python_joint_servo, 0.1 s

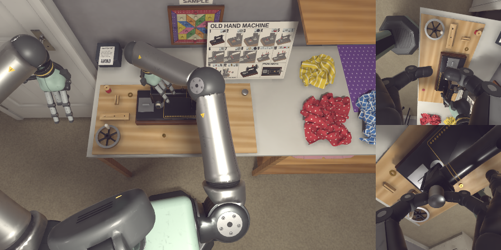R joints 115 5 -129 69 -67 36 -74, 630 -86 230, -3 -3 -100, -70 -72 4, 18, tips 0 -21 129, 23 79 144, 0 14 130, -23 80 145. L joints 146 21 -133 90 -75 51 -40, 544 197 438, -1 1 -100, 100 -9 -1, 16, tips 0 17 129, 23 -103 129, 0 -16 130, -23 -102 129. Torso joints 766. Base. Camera 88 -142 1199, 34 -5 -94, -17 -99 -1
right.servo_j([2.005, 0.086, -2.245, 1.206, -1.164, 0.633, -1.283])
right.gripper.move(0.018)
right.move_thumb(0.000, -0.021, 0.129)
right.move_index(0.023, 0.079, 0.144)
right.move_middle(0.000, 0.014, 0.130)
right.move_ring(-0.023, 0.080, 0.145)
left.servo_j([2.551, 0.367, -2.329, 1.572, -1.312, 0.886, -0.703])
left.gripper.move(0.016)
left.move_thumb(0.000, 0.017, 0.129)
left.move_index(0.023, -0.103, 0.129)
left.move_middle(0.000, -0.016, 0.130)
left.move_ring(-0.023, -0.102, 0.129)
torso.move(0.766)
base.move(0.000, 0.000, 0.000)

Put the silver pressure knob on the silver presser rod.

right.servo_j([2.001, 0.086, -2.246, 1.205, -1.162, 0.630, -1.283])
right.gripper.move(0.003)
right.move_thumb(0.000, -0.015, 0.126)
right.move_index(0.023, 0.078, 0.144)
right.move_middle(0.000, 0.003, 0.125)
left.move_thumb(0.000, 0.018, 0.129)
left.move_index(0.023, -0.102, 0.129)
left.move_middle(0.000, -0.017, 0.130)
